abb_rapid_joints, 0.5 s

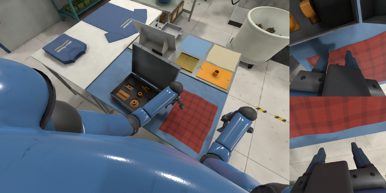R joints 24 9 91 0 -100 -101, 455 -386 86, 0 0 -100, 97 -23 0, 71. L joints -31 18 79 0 -97 74, 480 -22 90, 0 0 -100, 68 -73 0, 44. Torso joints 781. Base. Camera 89 21 888, 44 16 -89, 34 -94 0
T_ROB_R: MoveAbsJ [24.4,8.9,90.6,0.1,-99.7,-101.1], vmax, fine, tool0;
T_ROB_R: g_MoveTo 71.0;
T_ROB_L: MoveAbsJ [-30.6,17.7,79.2,0.1,-96.8,73.7], vmax, fine, tool0;
T_ROB_L: g_MoveTo 44.0;
Set_torso [781.4];
Set_base [0.0,0.0,0.0];

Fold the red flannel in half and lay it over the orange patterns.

T_ROB_R: MoveAbsJ [18.7,5.7,94.7,0.1,-100.5,-94.9], vmax, fine, tool0;
T_ROB_R: g_MoveTo 44.0;
T_ROB_L: MoveAbsJ [-32.0,20.8,74.4,0.1,-95.2,85.2], vmax, fine, tool0;
